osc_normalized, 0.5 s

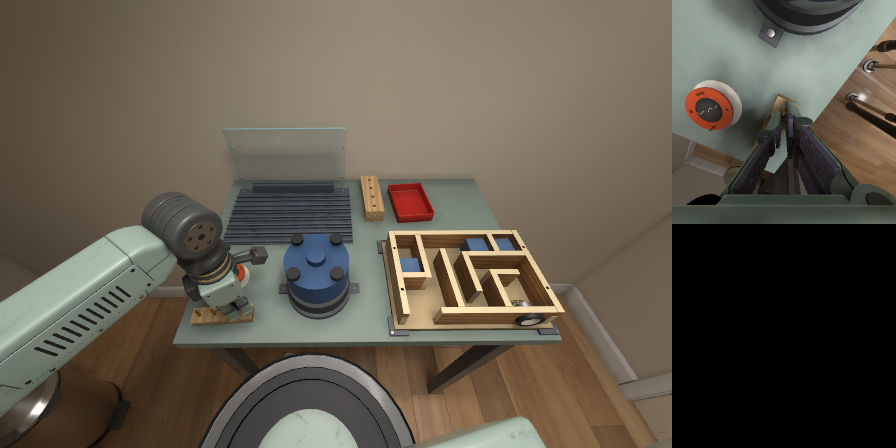R 491 116 45, -1 0 -100, -96 -29 1, 4. Base. Head -14 49. Camera 232 -19 543, 64 -16 -75, -24 -97 0

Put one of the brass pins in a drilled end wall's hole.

[-0.001, -0.008, 0.320, 0.000, 0.000, 0.000, 1.00, 0.000, 0.000, 0.000, 0.000, 0.000]
